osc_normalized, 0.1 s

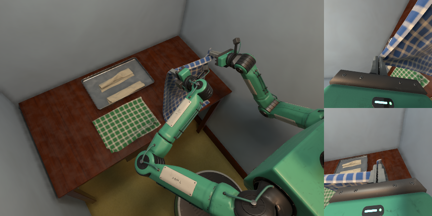R 692 -207 1228, 88 -1 -47, -1 -100 0, 3. L 693 56 1237, 91 -2 -41, -41 -25 -88, 2. Base. Camera 248 516 1996, 36 -34 -87, -57 -82 9

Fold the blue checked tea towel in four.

[0.046, 0.002, -0.029, 0.000, 0.000, 0.000, 1.00, 0.050, -0.004, -0.025, 0.007, 0.008, 0.000, 1.00, 0.000, 0.000, 0.000]
